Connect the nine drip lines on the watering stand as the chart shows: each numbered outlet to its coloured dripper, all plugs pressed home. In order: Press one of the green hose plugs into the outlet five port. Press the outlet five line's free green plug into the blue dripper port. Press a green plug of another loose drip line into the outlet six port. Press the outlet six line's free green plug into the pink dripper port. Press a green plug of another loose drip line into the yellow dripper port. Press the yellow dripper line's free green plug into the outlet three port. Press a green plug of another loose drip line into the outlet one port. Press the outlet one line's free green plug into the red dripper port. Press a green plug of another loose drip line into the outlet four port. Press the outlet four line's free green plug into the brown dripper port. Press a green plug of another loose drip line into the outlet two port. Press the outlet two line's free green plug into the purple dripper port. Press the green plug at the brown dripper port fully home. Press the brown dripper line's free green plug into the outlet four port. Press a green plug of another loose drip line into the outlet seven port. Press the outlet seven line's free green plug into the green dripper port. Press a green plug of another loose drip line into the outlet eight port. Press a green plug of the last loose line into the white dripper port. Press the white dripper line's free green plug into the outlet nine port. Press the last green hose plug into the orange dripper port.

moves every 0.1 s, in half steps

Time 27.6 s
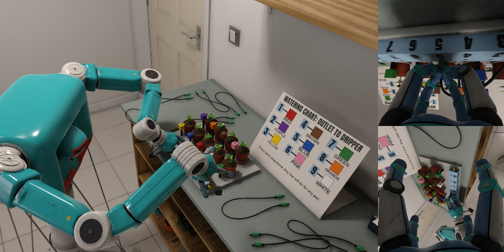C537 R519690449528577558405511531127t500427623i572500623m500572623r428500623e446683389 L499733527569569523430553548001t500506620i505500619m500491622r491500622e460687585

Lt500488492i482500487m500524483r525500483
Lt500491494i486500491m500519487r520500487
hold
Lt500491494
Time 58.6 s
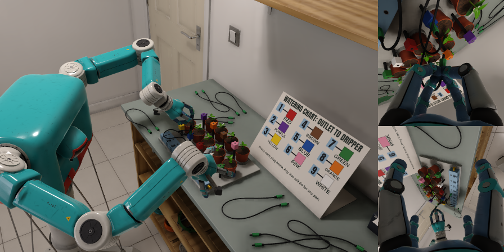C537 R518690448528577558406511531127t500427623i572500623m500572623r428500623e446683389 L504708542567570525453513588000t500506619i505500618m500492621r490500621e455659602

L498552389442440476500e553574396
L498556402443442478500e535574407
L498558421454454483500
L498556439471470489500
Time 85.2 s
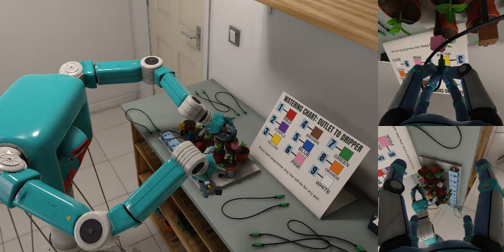C537 R518690448528577558406511531127t500427623i572500623m500572623r428500623e446683389 L546709523577563510448554566001t500506620i504500619m500491622r491500622e465668577

L497496500
hold
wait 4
L499492492
L500488482500500503500
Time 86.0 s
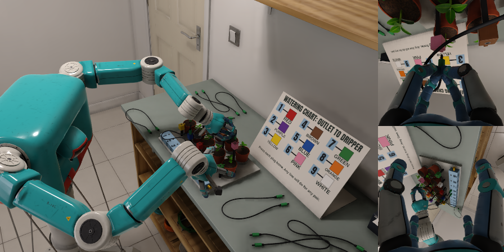C537 R518690449528577558406511531127t500427623i572500623m500572623r428500623e446683389 L546708522577563510448554566001t500506620i504500619m500491622r491500622e465668577

L501484477
L499484479
hold
L498494496
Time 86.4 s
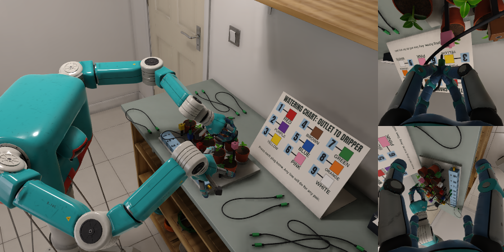C537 R518690448528577558406511531127t500427623i572500623m500572623r428500623e446683389 L546706518576564510447553566001t500506620i504500619m500491622r491500622e466667573

hold
hold
hold
hold
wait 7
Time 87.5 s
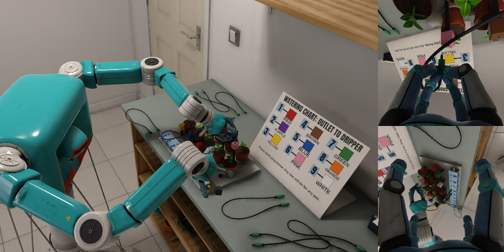C537 R518690448528577558406511531127t500427623i572500623m500572623r428500623e446683389 L546706518576564510447553566001t500506620i504500619m500491622r491500622e466667573

hold
hold
hold
hold
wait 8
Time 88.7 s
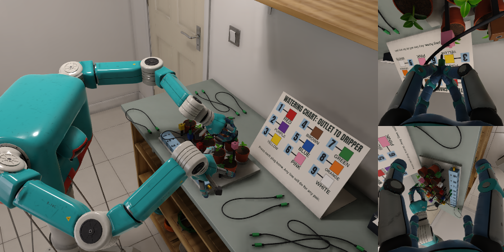C537 R518690448528577558406511531127t500427623i572500623m500572623r428500623e446683389 L546706518576564510447553566001t500506620i504500619m500491622r491500622e466667573

hold
hold
hold
hold
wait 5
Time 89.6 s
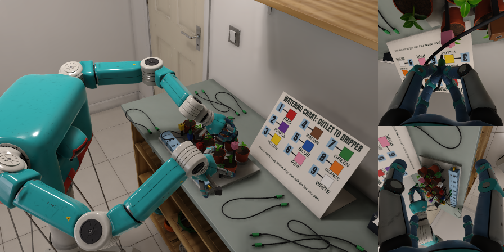C537 R518690448528577558406511531127t500427623i572500623m500572623r428500623e446683389 L546706518576564510447553566001t500506620i504500619m500491622r491500622e466667573

hold
hold
hold
hold
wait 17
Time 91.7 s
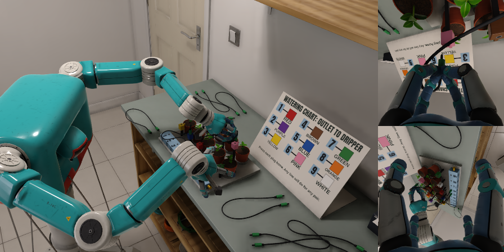C537 R518690448528577558406511531127t500427623i572500623m500572623r428500623e446683389 L546706518576564510447553566001t500506620i504500619m500491622r491500622e466667573

hold
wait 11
L498502506
L498508512
L499512514501500498500e497502513
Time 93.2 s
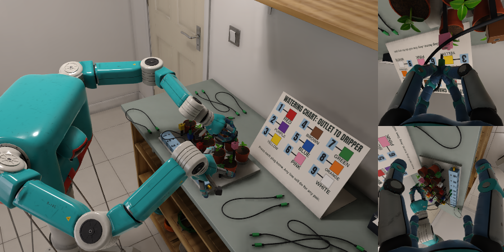C537 R518690448528577558406511531127t500427623i572500623m500572623r428500623e446683389 L546708519576564510447553566001t500506620i504500619m500491622r491500622e465667574

L499510514e499498507
L498502509e498500509
hold
hold
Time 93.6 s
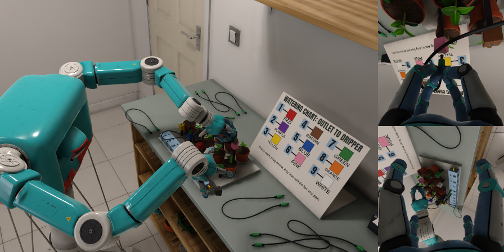C537 R518690449528577558405511531127t500427623i572500623m500572623r428500623e446683389 L546709521576564510447553567001t500506620i504500619m500491622r491500622e465667575

hold
hold
L497498500
hold
hold
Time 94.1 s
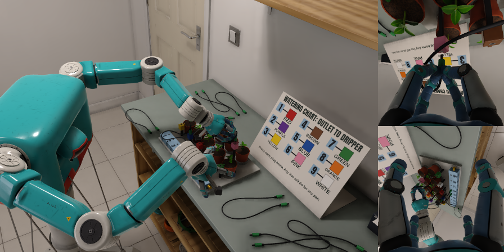C537 R518690448528577558406511531127t500427623i572500623m500572623r428500623e446683389 L546709521576564510447553567001t500506620i504500619m500491622r491500622e465667575

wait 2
L498500499
L498504499
L497506500
L497506500
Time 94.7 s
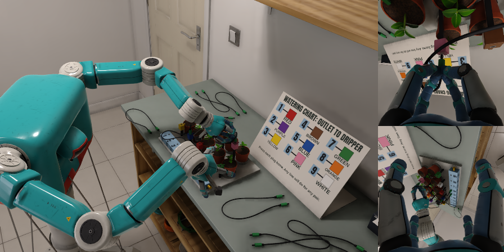C537 R519690448528577558406511531127t500427623i572500623m500572623r428500623e446683389 L546710521576564510447553567001t500506620i504500619m500491622r491500622e465668575

L497506500
L498508499
hold
hold
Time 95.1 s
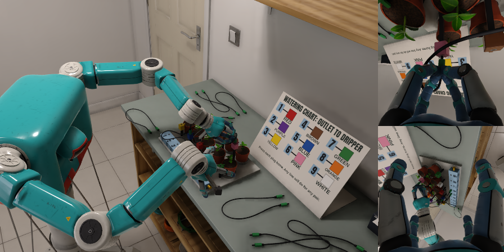C537 R518690448528577558406511531127t500427623i572500623m500572623r428500623e446683389 L546711521577563510448553567002t500506620i504500619m500491622r491500622e465669575

L497504500
hold
hold
L498510499
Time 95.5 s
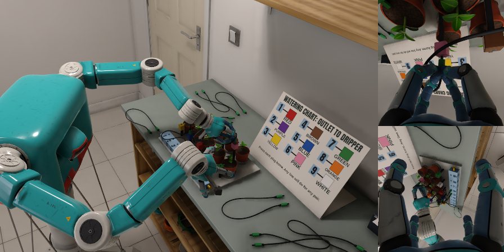C537 R518690448528577558406511531127t500427623i572500623m500572623r428500623e446683389 L546711521577563510448553567001t500506620i504500619m500491622r491500622e465669575

L497516500
L497522500
L497526500i479500484
L497530500
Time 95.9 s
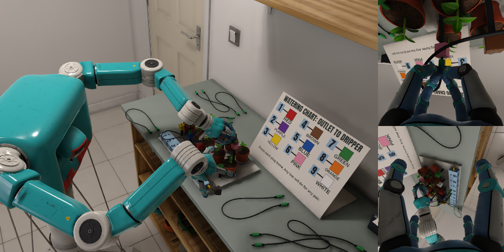C537 R518690448528577558406511531127t500427623i572500623m500572623r428500623e446683389 L546712521578562510448554567002t500506620i504500618m500491622r490500622e465670575

L497534500
L497536500
Lt500485490
hold
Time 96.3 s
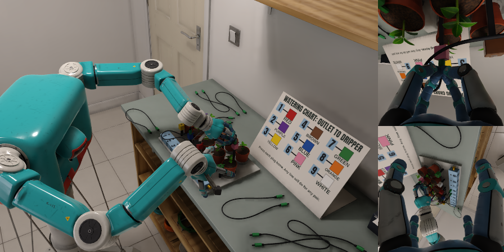C537 R518690449528577558406511531127t500427623i572500623m500572623r428500623e446683389 L546713521578561510449554567002t500506620i504500618m500491622r490500622e465671575

hold
L496516499
L497506500t500485489
L498500499i479500484
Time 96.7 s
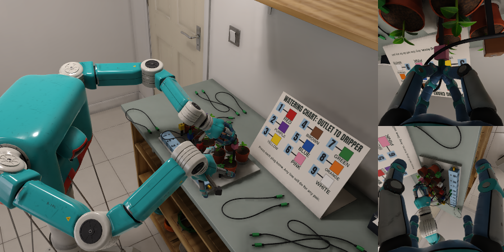C537 R518690449528577558405511531127t500427623i572500623m500572623r428500623e446683389 L546713521577563510448553567001t500506620i504500618m500491622r490500622e465670575

L498496499
hold
hold
hold
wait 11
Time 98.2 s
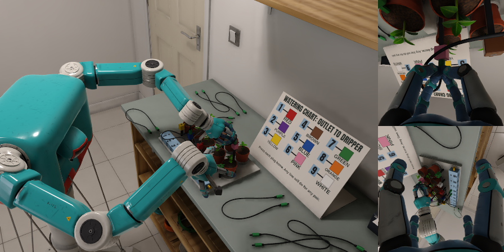C537 R518690449528577558406511531127t500427623i572500623m500572623r428500623e446683389 L546713521576564510447553567001t500506620i504500619m500491622r490500622e465670575

hold
hold
hold
hold
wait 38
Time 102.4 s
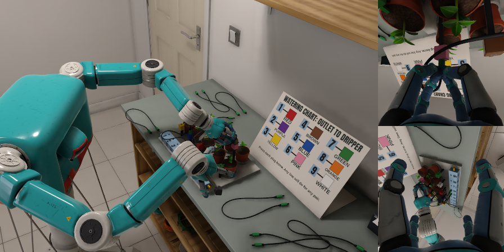C537 R518690449528577558406511531127t500427623i572500623m500572623r428500623e446683389 L546713521576564510447553567001t500506620i504500619m500491622r490500622e465670575

hold
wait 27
Lt500486490i480500485m500526480r526500480
Lt500493495i488500492m500517488r518500488
Lt500504500i503500501m500502497r503500497
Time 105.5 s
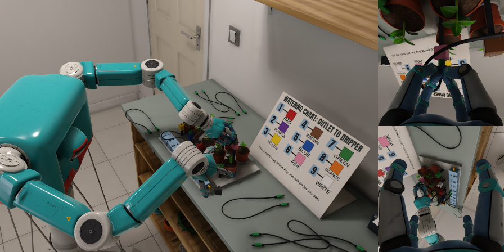C537 R518690449528577558406511531127t500427623i572500623m500572623r428500623e446683389 L546713521576564510447553567002t500507620i504500619m500491622r490500622e465670575

Lt500510503i512500504m500493501r494500501
L497496500m500492502r493500502
Li511500504m500492502r493500502
L493488502t500504501i510500503m500491502r494500501
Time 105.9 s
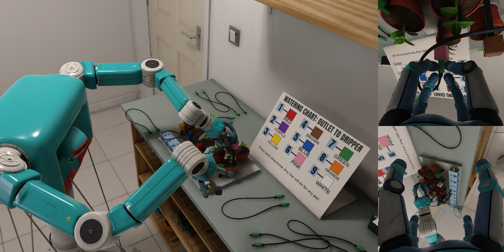C537 R518690449528577558406511531127t500427623i572500623m500572623r428500623e446683389 L546713521576564510447553567017t500516623i515500622m500486623r484500623e465670575

L481468505i508500502m500492501r497500500
L462446515494498501500i507500501m500492501r499500500e492468538
L438430531476488501500i504500501e482466568
L419428547455478504500i499500500m500500501e470472592
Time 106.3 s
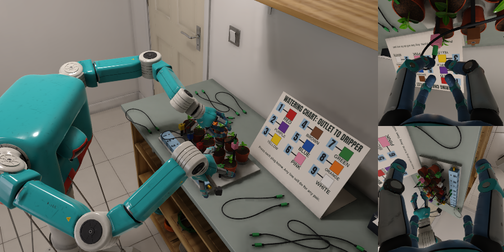C537 R518690448528577558405511531127t500427623i572500623m500572623r428500623e446683389 L536702525576565506444560557027t500518623i522500624m500478624r482500623e463665584

L409436560437470510500i496500499m500503500
L401446569426464514500t500506500i503500499m500498500r494500500
L395466574423462517500t500509500i506500499m500494499r491500500
L391480579425460521500r492500500e412504619
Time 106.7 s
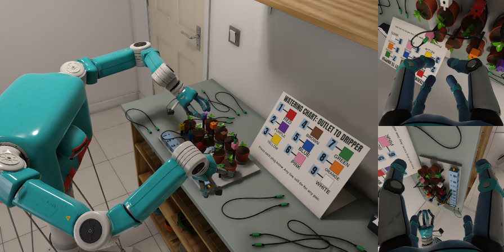C537 R519690449528577558405511531127t500427623i572500623m500572623r428500623e446682389 L514693539570571488429570505035t500524623i524500623m500476623r476500623e451664608

L391496579430460525500e396496614
L391512581433460528500e378488604
L392528580436462530500
L395542577438462531500
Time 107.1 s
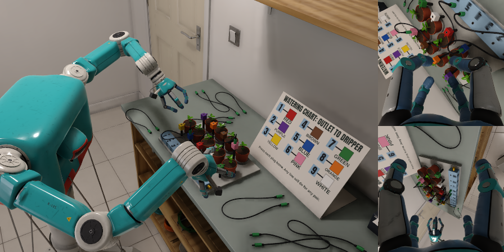C537 R518690449528577558405511531127t500427623i572500623m500572623r428500623e446683389 L492697555561574471423545454040t500527623i526500623m500473623r473500623e426661630

L402554572442462532500
L404568569445464535500
L411576564447464539500
L423576558451466540500
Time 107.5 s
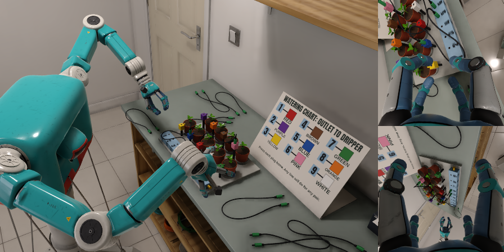C537 R518690448528577558405511531127t500427623i572500623m500572623r428500623e446683389 L471712569550575456434500425040t500527623i526500623m500473623r473500623e396645636

L443568547461470535500
L458558535469476529500
L462554531473478527500
L463558529471476528500
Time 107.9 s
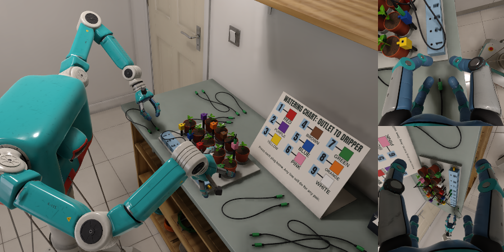C537 R518690448528577558405511531127t500427623i572500623m500572623r428500623e446683389 L462726577543573448453469417040t500527623i526500623m500473623r473500623e391641635

L464564528472476531500
L469564521477482528500
L477558515487492515500
L485542509
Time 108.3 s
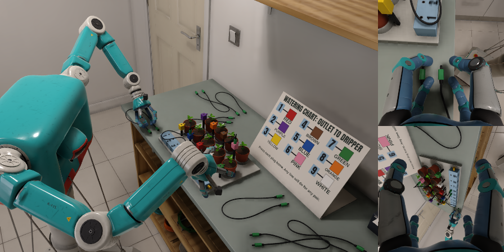C537 R518690448528577558406511531127t500427623i572500623m500572623r428500623e446683389 L456739581538572441468451419040t500527623i526500623m500473623r473500623e393647637

L493518505
hold
L497498500
hold
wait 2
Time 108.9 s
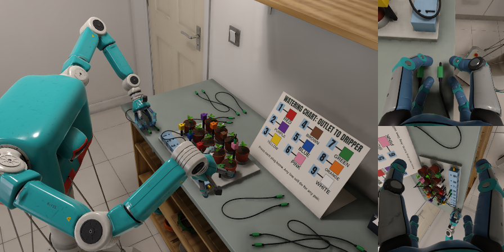C537 R518690448528577558406511531127t500427623i572500623m500572623r428500623e446683389 L455740581538572442468451419040t500527623i526500623m500473623r473500623e394648638

R497494500e502504501 Le496502499
Re504508501 L500496500e490504497
Re507512501 Le485508493
Re509512502 Le482508493
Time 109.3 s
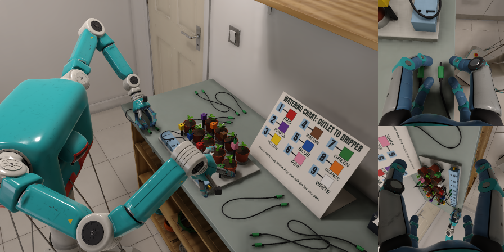C537 R518690449528577558405511531127t500427623i572500623m500572623r428500623e447685389 L456741581538572442468451419040t500527623i526500623m500473623r473500623e392650637

Re507514504 Le482510493
Re507514504 Le484510492
R498498499e506514502 Le486510491
R498500499e504510501 L497498500e489508494
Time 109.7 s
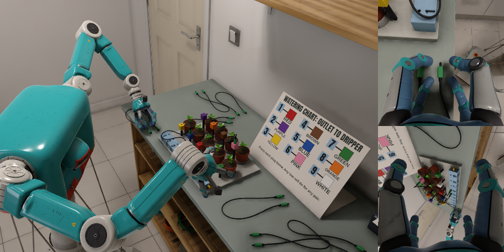C537 R518690448528577558406511531127t500427623i572500623m500572623r428500623e449688390 L456740581538572442468451419040t500527623i526500623m500473623r473500623e389652635

Re503506500 Le493506496
hold
hold
hold
R499498502
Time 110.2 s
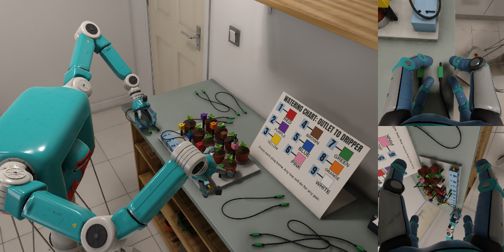C537 R518690448528577558406511531127t500427623i572500623m500572623r428500623e449688390 L455740581538572442468451419040t500527623i526500623m500473623r473500623e388652635

hold
L499500502t500494500i495500500m500505500r505500500
L499504504
L498512506t500494500m500505500r506500500
L499520504t500496500i496500500m500505500r505500500
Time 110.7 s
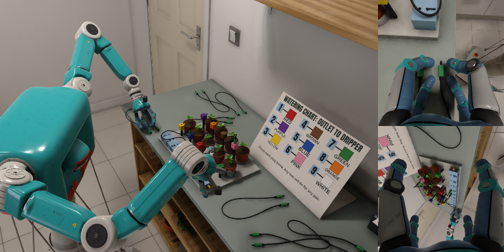C537 R518690449528577558406511531127t500427623i572500623m500572623r428500623e449688390 L455742582538572441468451419031t500521623i522500623m500477623r477500623e388653635

L499524502t500494498i493500498m500507498r508500497
L499518502t500499500i499500500m500501500r502500500
L497512500i499500500m500501500
Li501500501m500499501
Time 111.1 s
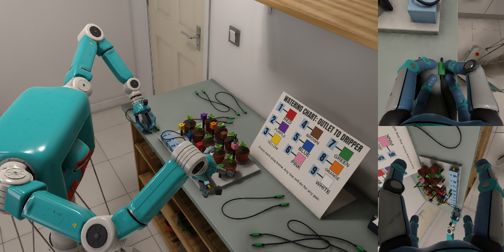C537 R518690449528577558406511531127t500427623i572500623m500572623r428500623e449688390 L456746582538572442468451419023t500518623i519500622m500482622r482500623e390656636

hold
hold
L498504499t500499500i499500500m500499501r500500501
L498506499t500494498i492500497m500506498r507500498
L498508499499500502500t500487494i482500491m500515492r516500492
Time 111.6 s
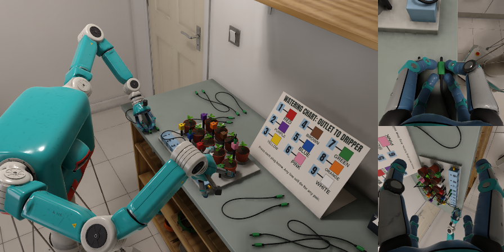C537 R518690448528577558406511531127t500427623i572500623m500572623r428500623e449688390 L455747582538572442468451419016t500516622i516500622m500486621r487500622e391656636

L498508499t500486493i481500490m500517491r517500490
Lt500485491i479500487m500520487r521500486
L498502499t500488492i483500488m500522485r523500484
Lt500489493i482500488m500522485r524500483
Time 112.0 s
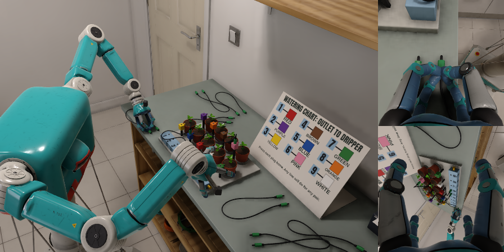C537 R518690448528577558406511531127t500427623i572500623m500572623r428500623e449688390 L455747582537572441468451419002t500505617i506500617m500490619r490500620e391656636

Lm500522485
hold
L500498497
L498488499r524500483
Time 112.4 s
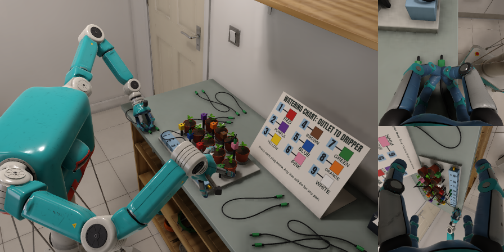C537 R518690449528577558406511531127t500427623i572500623m500572623r428500623e449688390 L455747582537572441468451419001t500505618i506500617m500491620r490500620e391656636

L498478499t500490493m500522484e486494499
L498466499i482500488e477490497
L500462500e475490495
L498476499t500489493
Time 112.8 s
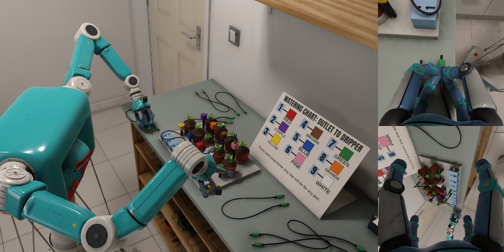C537 R518690449528577558406511531127t500427623i572500623m500572623r428500623e449688390 L455741582537572441468451419001t500505618i506500618m500491620r490500620e387654635

L500490500i482500487m500523483r524500482
hold
Lr525500482
L500494500i481500487
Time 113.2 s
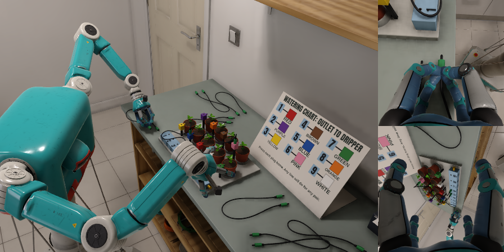C537 R518690449528577558406511531127t500427623i572500623m500572623r428500623e449688390 L455741582537572441468450419001t500505618i506500618m500491620r490500620e386654635

L507472498
L519450495504502495500
L533436491523514478500
L544432487543528460500
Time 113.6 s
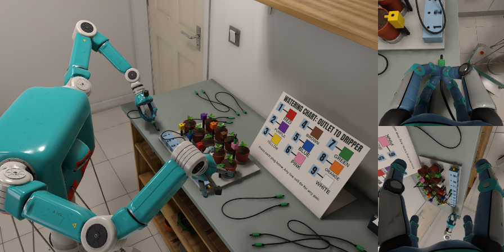C537 R518690449528577558406511531127t500427623i572500623m500572623r428500623e449688390 L461730581541574447458464417001t500505618i506500618m500491620r490500621e384651634

L554430485554536451500t500488492i481500486
L559432482558540452500
L562436479561540457500e535508505
L562440479563540461500m500524483r525500482
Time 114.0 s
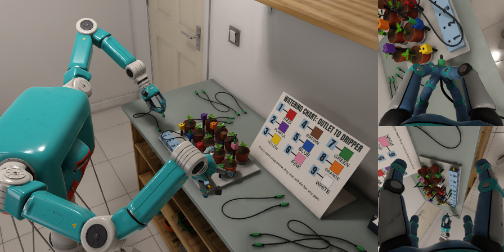C537 R518690448528577558406511531127t500427623i572500623m500572623r428500623e449688390 L474717577553578467431517430000t500505618i506500618m500491620r491500620e389648633

L562444481567540462500m500524482
L557454482569538466500
L551462482570538472500i480500486
L545472483573538477500r525500481
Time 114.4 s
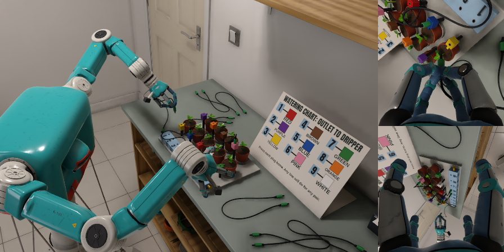C537 R518690449528577558406511531127t500427623i572500623m500572623r428500623e449688390 L487708574564576489425560472000t500505618i506500618m500491621r491500621e405662636

L537484481577538483500
L528494482578536487500e598552472
L520504483579534493500e590534463
L513514485575532497500e577530463
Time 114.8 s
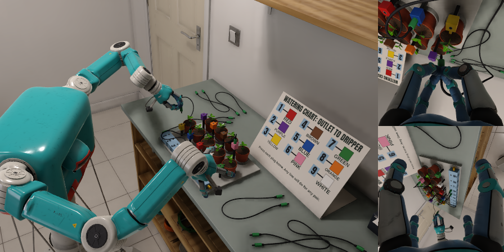C537 R518690449528577558406511531127t500427623i572500623m500572623r428500623e449688390 L493708571570570513430565529000t500505619i506500618m500491621r491500621e425674631

L506530487560526500500
L499544489543516502500
L494550492523508501500
L494546495
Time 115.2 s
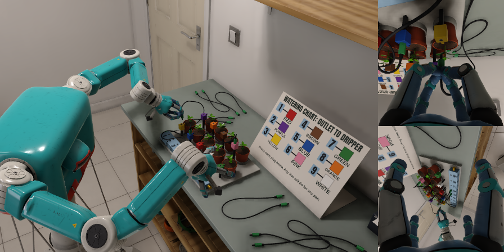C537 R519690448528577558406511531127t500427623i572500623m500572623r428500623e449688390 L493717569572565524434553553000t500505619i506500618m500491621r491500621e435681626

L496528499
hold
L497500500
L497498500
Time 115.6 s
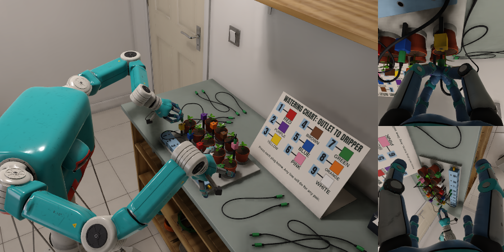C537 R518690449528577558406511531127t500427623i572500623m500572623r428500623e449688390 L493720569572565524434553553000t500505619i506500618m500491621r491500621e435683626

hold
hold
hold
L497498500
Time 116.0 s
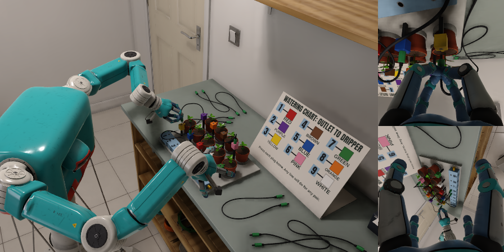C537 R518690449528577558406511531127t500427623i572500623m500572623r428500623e449688390 L493720569572565524434553553000t500505619i506500618m500491621r491500621e435683626

L496502499
L494508498
L494510498
L496510499
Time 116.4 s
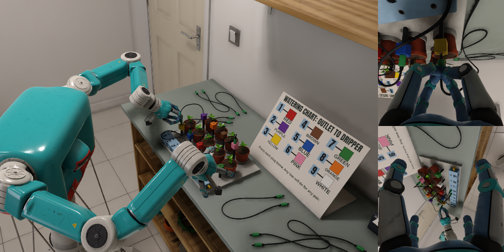C537 R518690449528577558406511531127t500427623i572500623m500572623r428500623e449688390 L492722568572565524434553553000t500505619i506500618m500491621r491500621e435684625

L498510499
L498510499
hold
hold
hold
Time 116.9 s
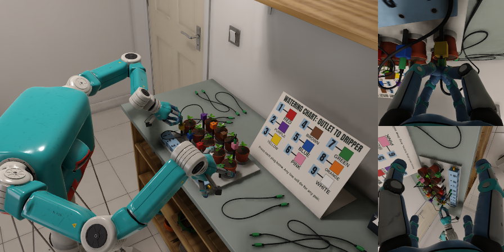C537 R518690449528577558406511531127t500427623i572500623m500572623r428500623e449688390 L492723568572565524434554553000t500505619i506500618m500491621r491500621e435685625

L499510502
L499516502
L497522500
L497526500
